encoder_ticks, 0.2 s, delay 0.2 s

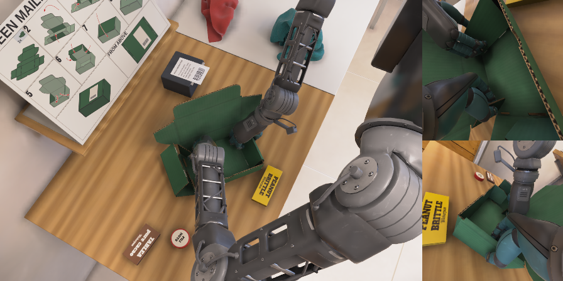R joints 56 24 -119 99 7 -45 69, 336 5 41, 2 -11 -99, 64 77 -7, 24, tips 14 28 123, 20 66 124, 4 67 124, -13 64 121. L joints 33 39 -81 90 27 -32 -43, 469 128 37, 60 22 -77, 10 93 35, 0, tips 13 -39 123, 21 -54 125, 6 -52 125, -10 -43 56. Torso joints 554. Base. Camera 161 483 1138, 23 -36 -91, -88 -47 -4
2682,2320,695,3172,2132,1538,2830,24,14,28,123,20,66,124,4,67,124,-13,64,121,2425,2487,1130,3069,2355,1682,1554,0,13,-39,123,21,-54,125,6,-52,125,-10,-43,56,554,0,0,2048

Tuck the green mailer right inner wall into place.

2683,2312,694,3164,2157,1529,2821,9,18,57,113,20,49,119,4,59,122,-12,60,120,2423,2483,1128,3065,2352,1677,1555,0,18,-69,108,18,-33,114,5,-48,123,-10,-43,56,553,0,0,2048
